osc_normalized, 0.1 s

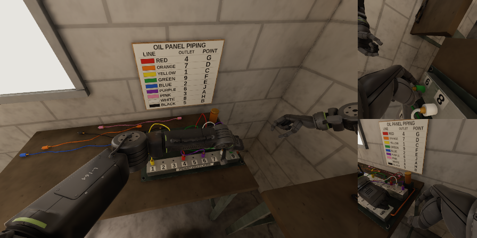R 491 -402 176, -17 56 -81, 96 28 0, 17, tips 12 19 104, 13 60 105, 6 37 62, -8 34 55, -18 33 50. L 485 -242 58, 37 1 -93, -6 100 -1, 0, tips 9 -36 102, 12 -57 106, 5 -38 53, -9 -36 47, -18 -35 43. Base. Head 0 42. Camera 136 -3 570, 74 0 -67, 0 -100 0

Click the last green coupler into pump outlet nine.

[0.000, 0.000, 0.000, 0.000, 0.000, 0.000, 0.58, 0.000, 0.000, 0.000, 0.000, 0.000, 0.000, 0.000, 0.000, 0.000, 0.000, 0.000, 0.000, 0.000, 0.000, 0.000, -0.001, -0.002, 0.008, 0.000, 0.000, 0.000, 1.00, 0.000, 0.000, 0.000, 0.000, 0.000, 0.000, 0.000, 0.000, 0.000, 0.000, 0.000, 0.000, 0.000, 0.000, 0.000, 0.000, 0.000, 0.000, 0.000, 0.000]
